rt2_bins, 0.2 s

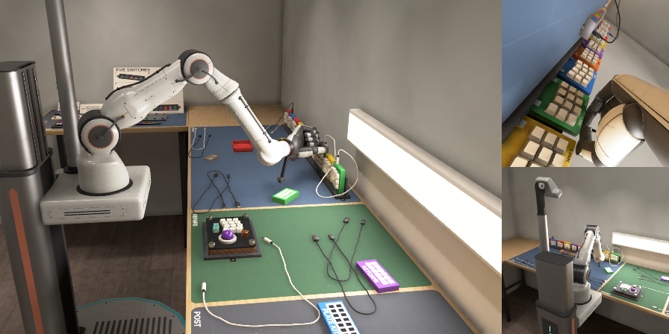R 871 281 118, 100 0 -6, 1 100 5, 0, tips 23 54 155, 26 77 158, 9 64 89, -14 61 79, -31 60 72. Base. Camera 350 -1356 659, 12 93 -35, 99 -13 1

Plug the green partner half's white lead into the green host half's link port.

0 128 128 126 128 128 128 254 128 128 128 128 128 128 128 128 128 128 128 128 128 128 128 128 128 128
